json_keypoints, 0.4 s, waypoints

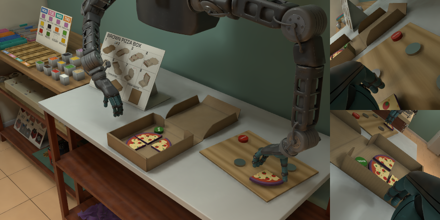R 211 -161 948, 0 1 -100, 2 100 1, 88, tips 15 -5 125, 21 98 125, 4 98 125, -12 99 121. L 59 548 914, 0 0 -100, 16 99 0, 96, tips 15 10 124, 20 -104 125, 4 -104 125, -12 -105 122. Base. Camera 1133 1084 1793, -62 -62 -49, -71 71 0
{"right": {"points": [210.2, -162.2, 1068.5, 209.2, -215.4, 948.1, 211.8, -107.5, 948.8], "thumb": [15.2, -4.6, 124.7], "index": [21.3, 98.2, 125.4], "middle": [4.2, 98.4, 125.2], "ring": [-12.5, 98.7, 121.4]}, "left": {"points": [59.9, 548.0, 1033.7, 68.7, 605.4, 913.8, 50.2, 490.9, 913.6], "thumb": [14.9, 10.2, 123.6], "index": [20.5, -104.0, 124.8], "middle": [3.8, -104.5, 125.2], "ring": [-12.5, -104.8, 121.6]}, "base": [0.0, 0.0, 0.000]}

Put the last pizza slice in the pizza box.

{"right": {"points": [210.4, -161.7, 1068.8, 209.5, -215.2, 948.5, 212.1, -106.9, 949.1], "thumb": [15.4, -4.3, 123.9], "index": [21.3, 98.1, 125.5], "middle": [4.2, 98.9, 125.3], "ring": [-12.5, 98.6, 121.5]}, "left": {"points": [60.8, 545.8, 1008.9, 69.0, 597.3, 889.2, 52.4, 495.7, 888.6], "thumb": [15.1, 0.7, 124.6], "index": [21.2, -95.5, 125.8], "middle": [3.8, -95.7, 125.2], "ring": [-12.4, -95.9, 121.6]}, "base": [0.8, -0.1, 0.000]}
